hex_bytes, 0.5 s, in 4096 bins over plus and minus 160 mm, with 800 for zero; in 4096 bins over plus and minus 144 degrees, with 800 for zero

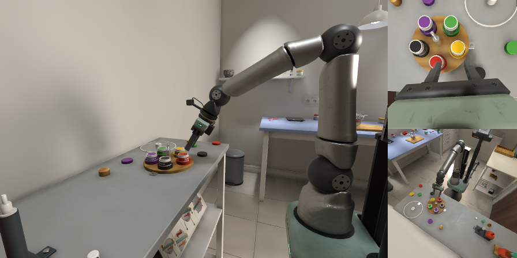R -15 218 716, -48 86 13, 27 0 96, 58. Base. Camera 288, 0 21 98, 100 1 0

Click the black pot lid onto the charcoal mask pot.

672BA68397C07E887879F800800800
